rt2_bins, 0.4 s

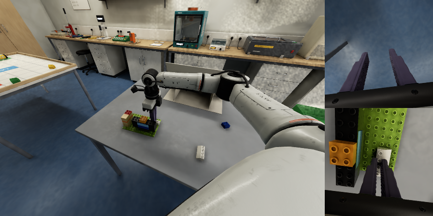R 534 -208 37, 1 0 -100, 68 -74 0, 9. L 430 473 123, 0 0 -100, -38 93 0, 45. Base. Head -30 41. Camera 140 -41 498, 66 -37 -66, -50 -87 0

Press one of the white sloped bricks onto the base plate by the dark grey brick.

0 128 128 134 128 128 128 255 128 128 128 128 128 128 166 128 128 128 128 128
